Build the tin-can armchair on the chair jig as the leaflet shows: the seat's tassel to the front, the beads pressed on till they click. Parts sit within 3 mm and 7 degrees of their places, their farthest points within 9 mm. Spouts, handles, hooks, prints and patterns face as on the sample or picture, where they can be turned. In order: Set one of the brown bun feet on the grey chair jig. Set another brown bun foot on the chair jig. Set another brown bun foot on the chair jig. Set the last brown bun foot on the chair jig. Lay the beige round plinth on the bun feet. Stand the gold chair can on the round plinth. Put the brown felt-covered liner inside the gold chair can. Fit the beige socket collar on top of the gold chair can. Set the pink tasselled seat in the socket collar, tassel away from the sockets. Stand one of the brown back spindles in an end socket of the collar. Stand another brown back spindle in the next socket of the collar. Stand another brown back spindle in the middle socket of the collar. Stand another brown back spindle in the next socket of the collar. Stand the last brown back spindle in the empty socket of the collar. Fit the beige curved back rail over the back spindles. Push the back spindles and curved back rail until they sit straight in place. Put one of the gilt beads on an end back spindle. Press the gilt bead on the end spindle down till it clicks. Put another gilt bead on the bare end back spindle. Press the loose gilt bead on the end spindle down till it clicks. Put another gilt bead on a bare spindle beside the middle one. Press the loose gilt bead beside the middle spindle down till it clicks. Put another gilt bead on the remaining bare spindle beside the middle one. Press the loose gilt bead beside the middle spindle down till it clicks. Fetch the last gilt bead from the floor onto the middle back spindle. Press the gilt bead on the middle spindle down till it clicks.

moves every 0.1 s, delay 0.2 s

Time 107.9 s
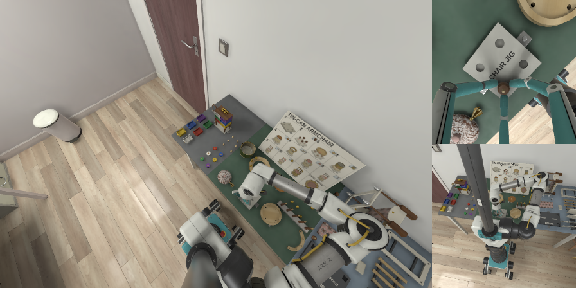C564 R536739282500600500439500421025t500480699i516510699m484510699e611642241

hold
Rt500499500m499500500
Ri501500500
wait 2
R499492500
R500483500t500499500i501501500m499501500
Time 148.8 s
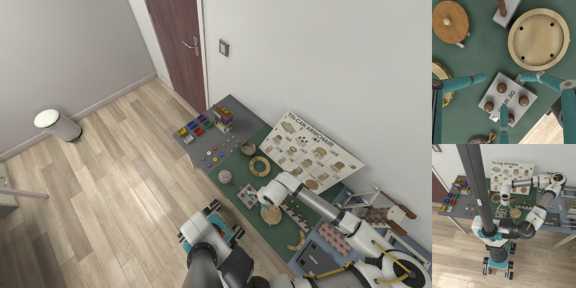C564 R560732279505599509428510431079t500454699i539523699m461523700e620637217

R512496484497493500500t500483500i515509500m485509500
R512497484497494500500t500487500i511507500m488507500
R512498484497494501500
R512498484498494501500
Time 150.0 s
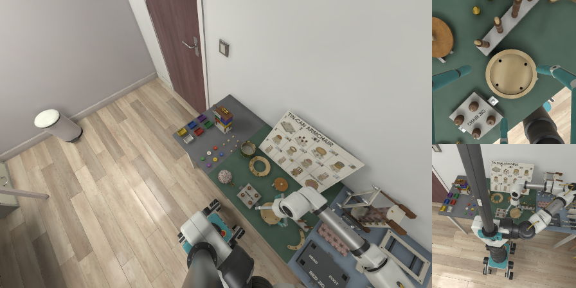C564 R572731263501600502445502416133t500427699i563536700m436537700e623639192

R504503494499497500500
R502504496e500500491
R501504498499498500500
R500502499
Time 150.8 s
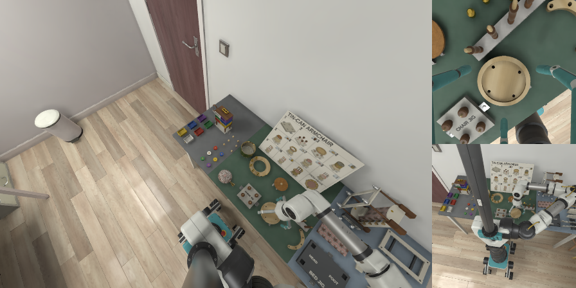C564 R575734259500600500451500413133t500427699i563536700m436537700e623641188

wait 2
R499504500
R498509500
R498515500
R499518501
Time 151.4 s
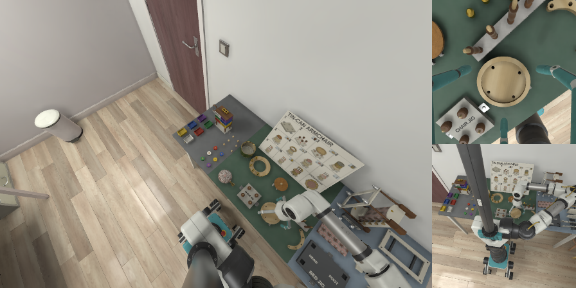C564 R576735259500600500451500413133t500427699i563536700m436537700e623641188

R499516500
R499512500
R498507500
hold
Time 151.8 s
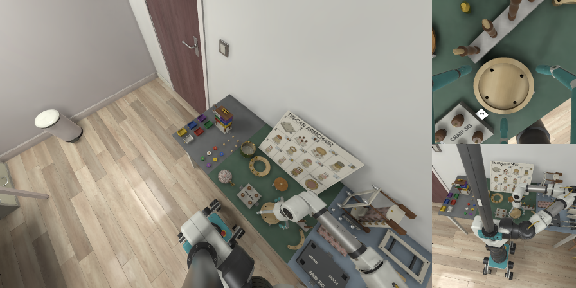C564 R575741259500600500451500413133t500427699i563536700m436537700e624644189

hold
Rt500503500i498499500m502499500
Rt500505500i496498500m504498500
Rt500505500
Rt500505500i496498500m504498500
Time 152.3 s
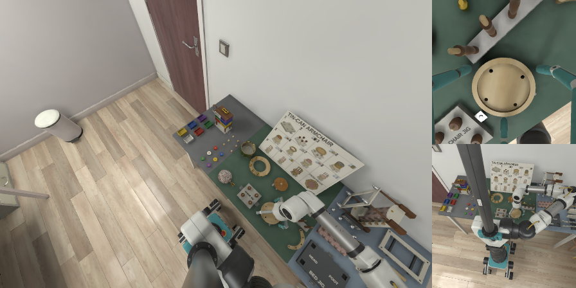C564 R575742259500600500451500413133t500427699i563536700m437537700e624645190

Rt500505500i496498500m504498500
Rt500505500i496498500m504497500
Rt500505500i496498500m504497500
Rt500505500i496497500m504497500
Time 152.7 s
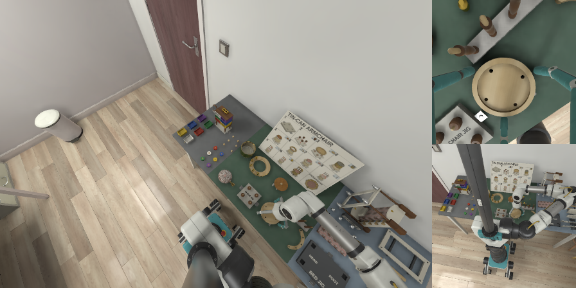C564 R575742259500600500451500413121t500434699i558534700m442534700e624645190

Rt500506500i496497500m504498500
Rt500501500i496497500m504498500
Rt500503500
Rt500509500i489493500m511493500
Rt500515500i482490500m518489500
Rt500516499i480489499m519489499
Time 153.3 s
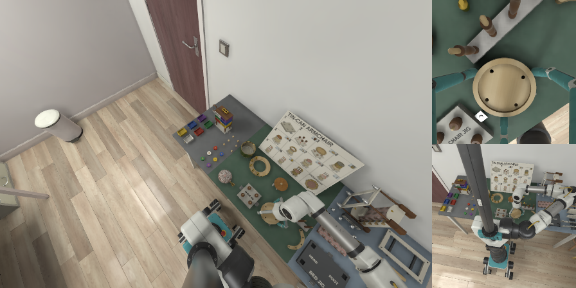C564 R575742259500600500451500413109t500440699i554531699m447531699e624645190

hold
hold
Rt500514500i481488499m519488499
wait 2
R499490500
R497482502500499500500
R487475510500493500500
R474474519500485500500e498484529
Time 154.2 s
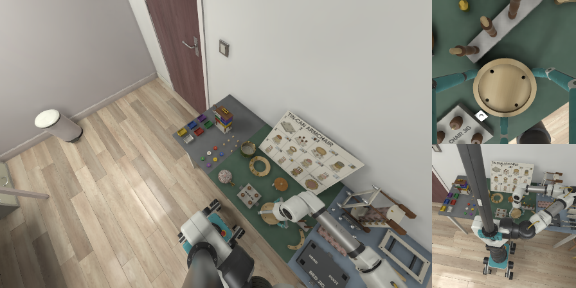C564 R575741259500600500451500413108t500441699i553531699m447531700e624645190

R465476528500472500500e496483545
R461480532500462500500
R460484533500455500500
R460487533500454500500
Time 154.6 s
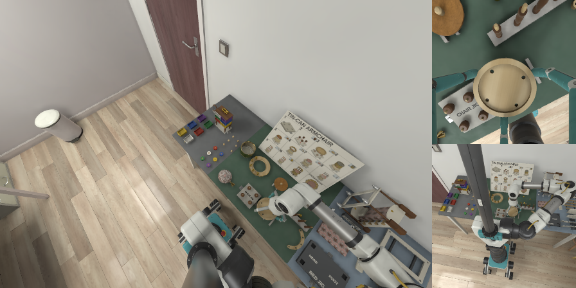C564 R567733266500600500471500404108t500441699i553531699m447531700e623640199

R460490532500457500500
R462494530500463500500e486498548
R470499523501476500500e488498535
R480503516e492501522
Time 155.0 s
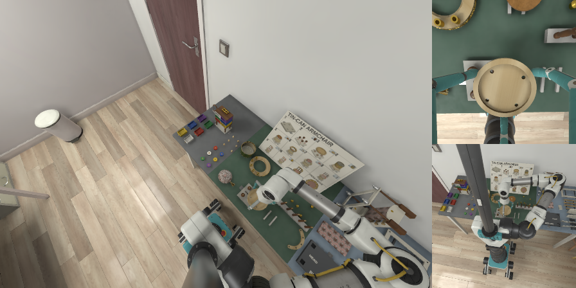C564 R554729278500600499525499403108t500441699i553531699m447531700e620637219

R490503508
R495502502
R498500500
hold
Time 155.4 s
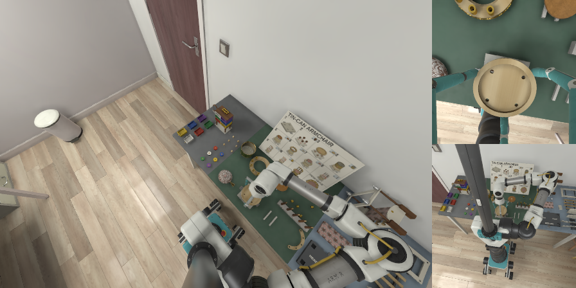C564 R548729283500600500539500408108t500441699i553531699m447531700e616637230

hold
R499502501
R499504502499501500500
R499508502
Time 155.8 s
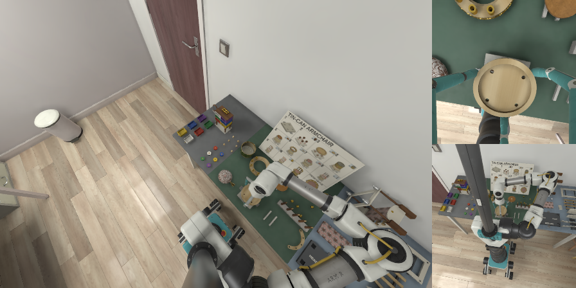C564 R547730283500600501539500408108t500441699i553531699m447531700e616637230

R498510501
R498510500
R498508500
R499506500
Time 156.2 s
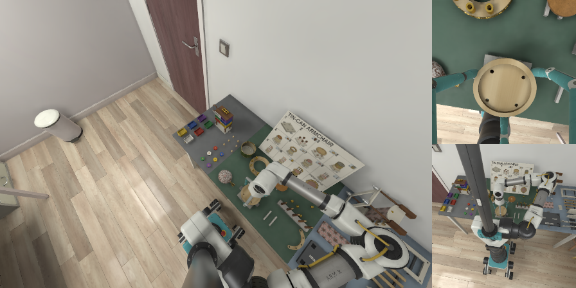C564 R547733283500600500538500408108t500441699i553531699m447531700e616639231

R499504500
R499503500
R499503500
hold
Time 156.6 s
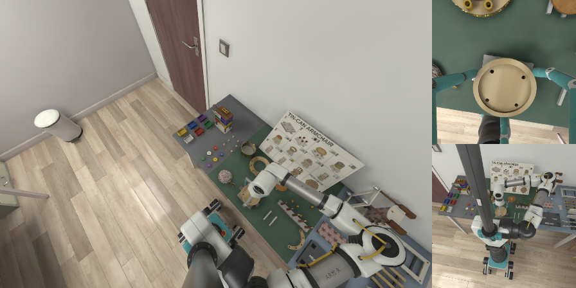C564 R547735283500600500538500408108t500441699i553531699m447531700e616640232

hold
hold
hold
R498502500
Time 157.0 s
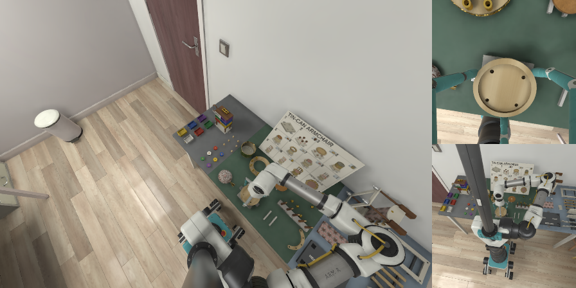C564 R547736283500600500538500408108t500441699i553531699m447531699e616641232

R498504500t500511500i485492500m514492500
Rt500504500i495497500m505497500
Rt500499500i501500500m499500500
R499500500i501500500m499501500
Rt500498500i502501500m499501500
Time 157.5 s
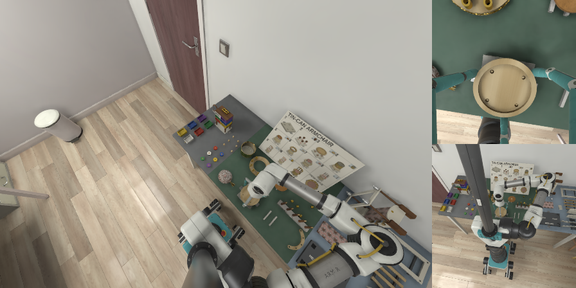C564 R547737283500600500538500408109t500441699i553532699m446531699e616641232

Rt500498500i502501500m498501500
Rt500493500i505503500m495503500
Rt500491500i506503500m493503500
Ri504502500m496502500
Rt500497500
hold
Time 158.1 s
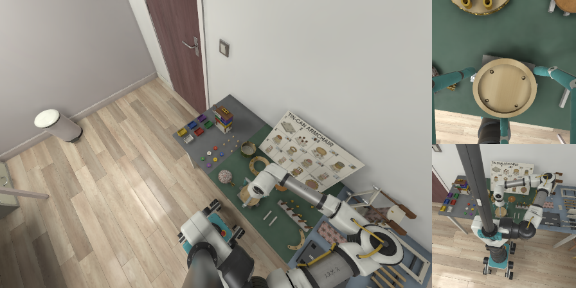C564 R547737283500600500538500408123t500433699i559535699m441534700e616642232

hold
R499492501
R499484504t500504500i497498500m502499500
R498479519t500504501m504498501
R497478536t500509501i490494501m510494501
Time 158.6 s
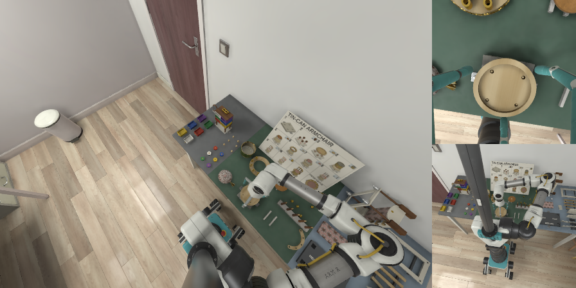C564 R547736283500600500538500408127t500430699i560535699m439535699e616641232

R496480551t500501500i499499500m501500500
R495481558t500506500i493496500m506497500e482493531
R495484560t500497499i503502499m497502499
R496485561t500498500
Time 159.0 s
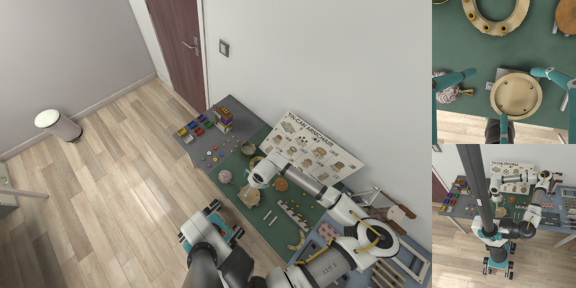C564 R547729296500600499538499408114t500436700i554531700m445532700e613639238

R496487561i504502500
R496488561
R496489560
R496490558
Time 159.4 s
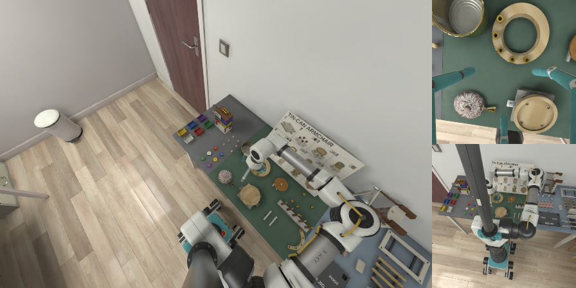C564 R546724317500600499538499408118t500434699i556533699m444533699e604637250

R496493555
R497496548
R497500536
R498503523
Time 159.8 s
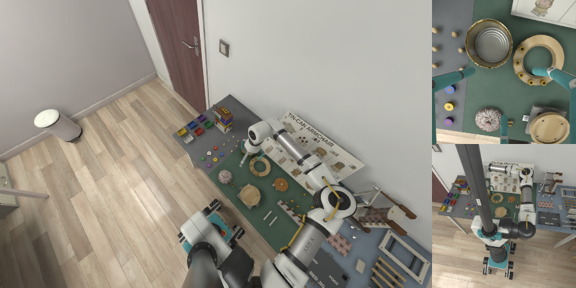C564 R545721337500600499538499408118t500434700i557533699m444533699e594639262

R499503511
R499502504
hold
R499499500501500500500
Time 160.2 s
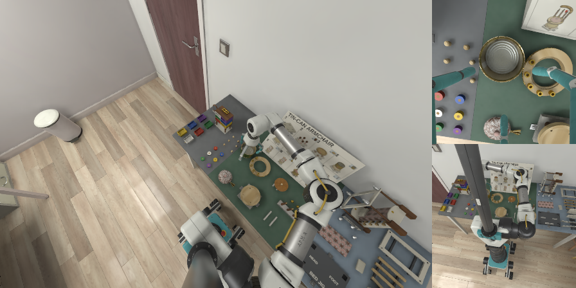C564 R545722345500600499538499408118t500434700i557533699m444533699e588641267

R499499500
hold
R499499501
R503501507
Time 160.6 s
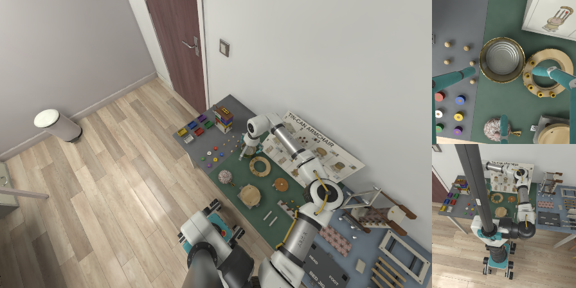C564 R545722345500600500538500408118t500434700i557533699m444533699e588641267

R507504514
R513509522
R515513526
R512520521
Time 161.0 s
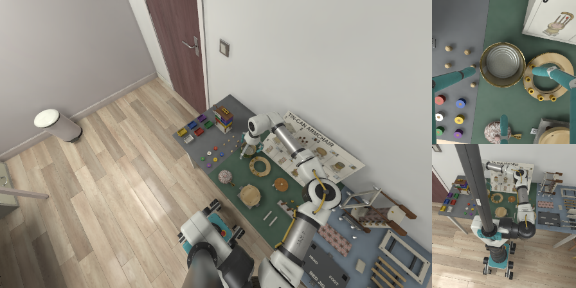C564 R547723348500600500538500408118t500434700i557533699m444533699e588642268

R506525512
R501524504
R499519501
R499510500
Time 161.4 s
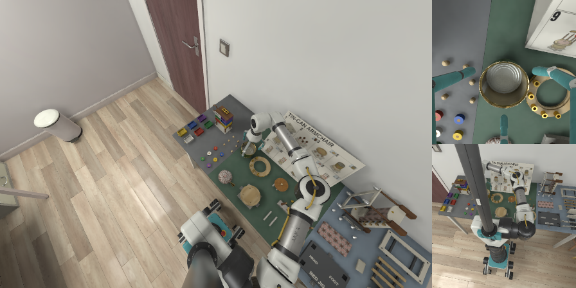C564 R551731355499600500538500408118t500434700i557533699m444533699e584647272

hold
hold
Rt500503500i497499500m503498500
Rt500505500i495497500m505497500
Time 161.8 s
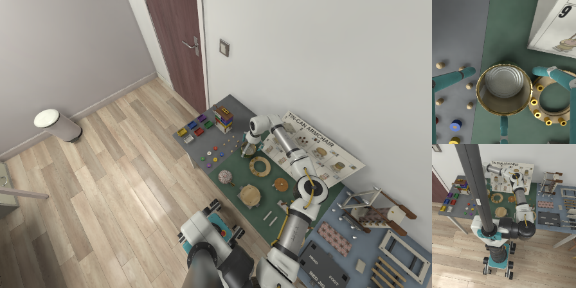C564 R551734355500600500538500408118t500434700i557533699m444533699e584650272

Rt500505500
Rt500505500i496497500m505497500
Rt500505500i495497500m505497500
Rt500505500m505497500
Rt500505500i495498500m505497500
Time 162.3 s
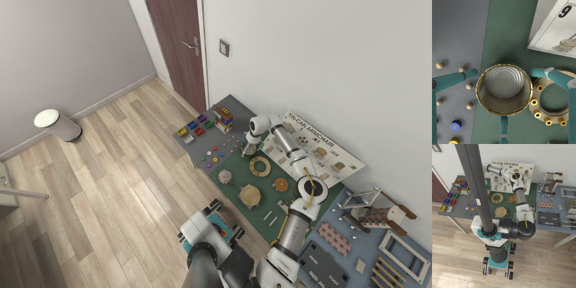C564 R551734355500600500538500408106t500440700i552530699m449530699e584650272

Rt500505500i495498500m505497500
Rt500505500i496497500m504497500
Rt500505500i496497500m504497500
Rt500503500
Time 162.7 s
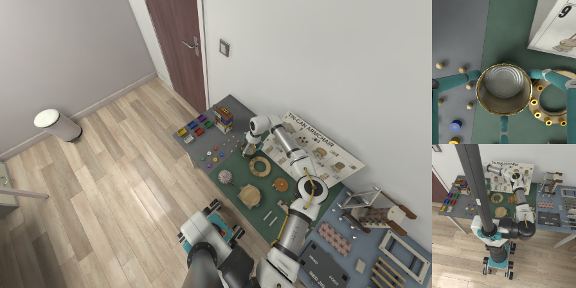C564 R551734355500600500538500408093t500446700i546527699m455526699e584650272

Rt500507499i490495499m510494499
Rt500511499i485491499m515491499
Rt500512499i485491499
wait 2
R499492500m515492498
R499482498500503500500
R501468493500515500500
R504460485500530500500
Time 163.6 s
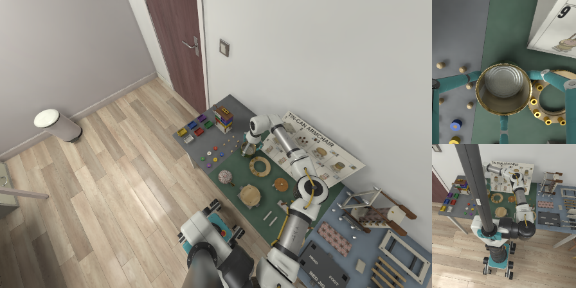C564 R551733355500600500538500408089t500449699i544526700m457526699e584650272

R510464470500540500500
R513476457500545500500e533475468
R514486447500546500500
R513491443499547500500
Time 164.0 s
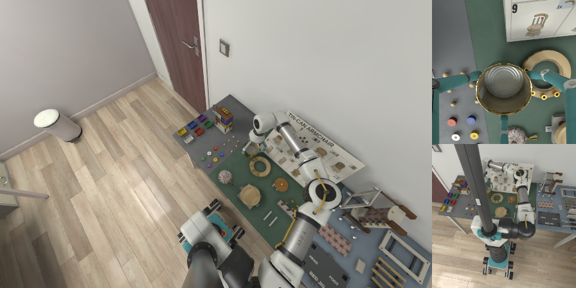C564 R554721348500600501504501400089t500449699i545526700m457526699e588642267

R509493441499547500500i485492498m514491498
R505494441499547500500
R501495441499547501500
R497494442499547501500
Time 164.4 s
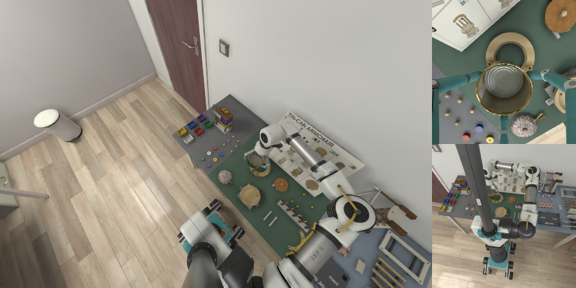C564 R558718328500600501449501414089t500449699i544526699m457526699e600634253

R492494442499547501500e517481462
R488494442499547500500
R483495443499547500500
R480495445499546500500
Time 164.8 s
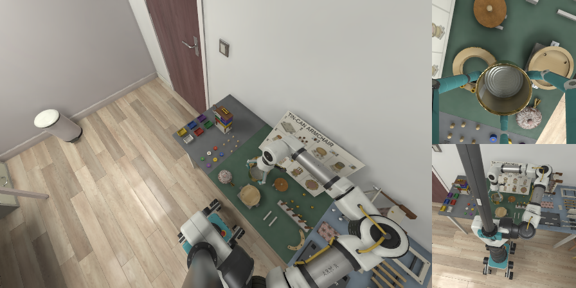C564 R557717308500600501411501455089t500449699i544526699m457525699e608628239

R479497449499544501500
R480500454499541501500
R484505467499532500500e501489488
R490508481499522500500e499493495
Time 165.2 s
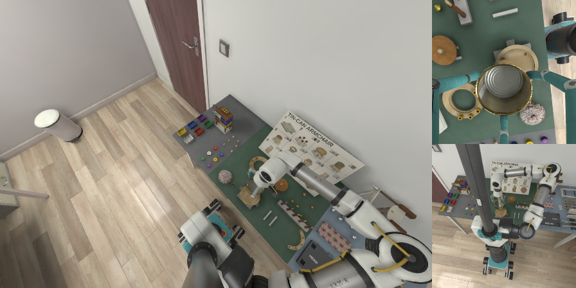C564 R551716290500600501400500508089t500449699i544526699m457525699e611621229

R495507492499512500500e499498499
R497504498
hold
hold
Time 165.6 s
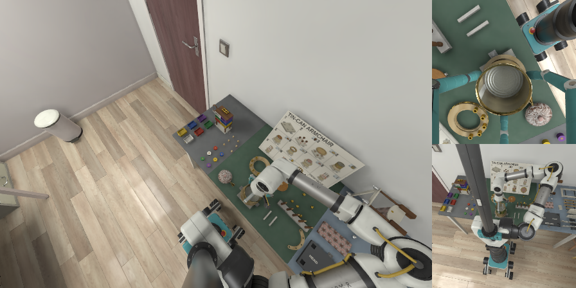C564 R547718283500600500406500533089t500449699i544526699m457525699e610617227

hold
R499503501498499502500
R500507502496499504500
R501510503495500506500
R501511503495500506500
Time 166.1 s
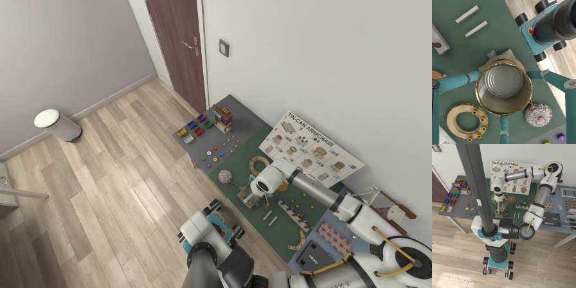C564 R547719283499600499406499533089t500449699i544526699m457525699e610618227

R500510502
R499507501498500502500
R499504501
hold
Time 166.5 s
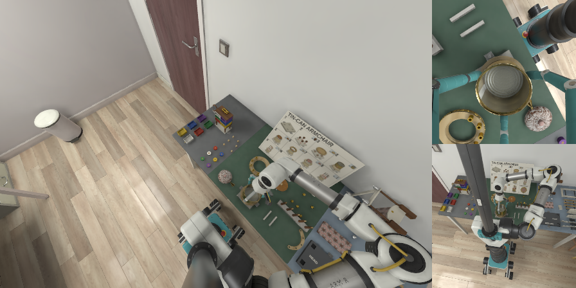C564 R547723283493600493406495533089t500449699i544526699m457525699e612623228

R500500501501500499500
R500500501
R499500501503500497500
R498501499504500496500
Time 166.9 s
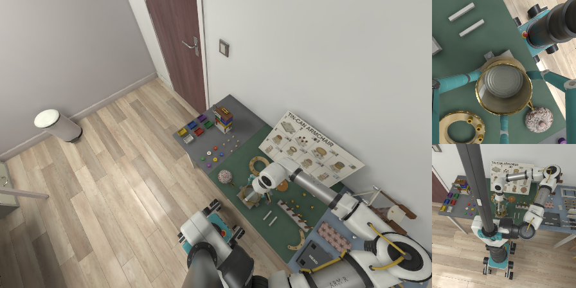C564 R548724283493600493406495533089t500449699i544526699m457525699e613624228

R496501498505500494500
R495501497505500494500
R496501497
R498500497
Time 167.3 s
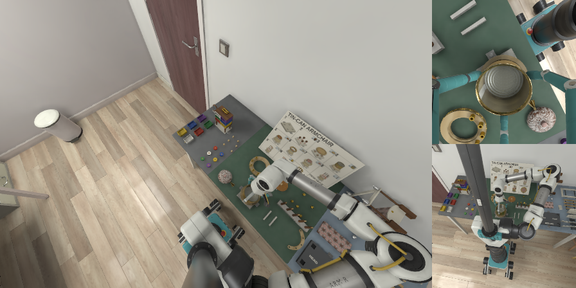C564 R548724283498600498406498533089t500449699i544526699m457525699e612622229

R498500499
R497499501
R496499501
R498499500t500508500i489493499m511494499
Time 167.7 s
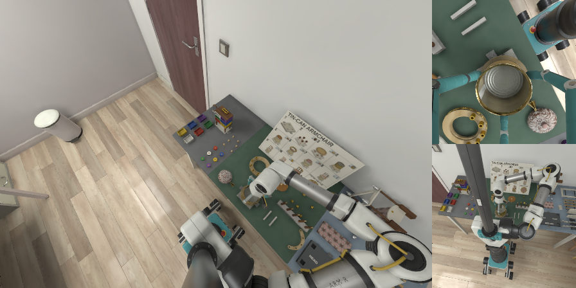C564 R547725283500600500406500533089t500449699i544526699m457525699e611621229

R499500499t500503500i496498500m504498500
Rt500499500i501500500m499500500
Rt500499500i501501500m499501500
Rt500498500i502501500m499501500
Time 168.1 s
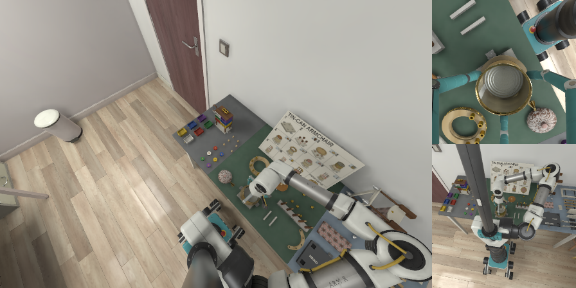C564 R547725283500600500406500533090t500448699i545526699m456526699e611621230

Rt500498500i502501500m498501500
Rt500495500i505503500m495503500
Rt500492500i507504500m492504500
Rt500494500
Ri503501500
hold
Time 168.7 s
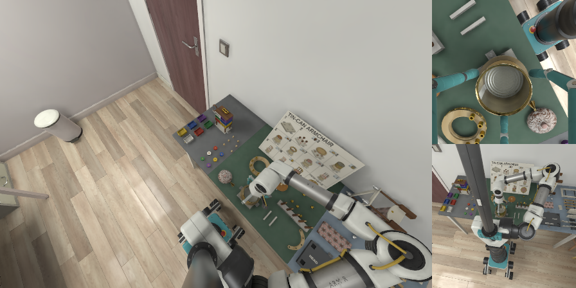C564 R547725283500600500406500533106t500440699i551530700m449530699e611621230

hold
R499491500
R499484500t500503500i498499500m503499500
R499476500501497499500t500509500i493496500m507496500
R500472499502493497500t500512500i490494500m511494500
R505471498503489496500t500512500i490494500m510494500
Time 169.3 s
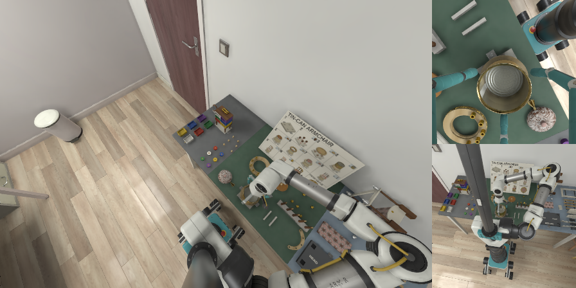C564 R547723283500600500406500533109t500439699i553531699m447531699e611620229

R512474496503487495500t500512500i490494500m510494500
R520485494503485495500t500512500i490494500m510494500
R527497493503485494500t500512500i490494500m510494500
R530505494503484494500t500512500i490494500m510494500
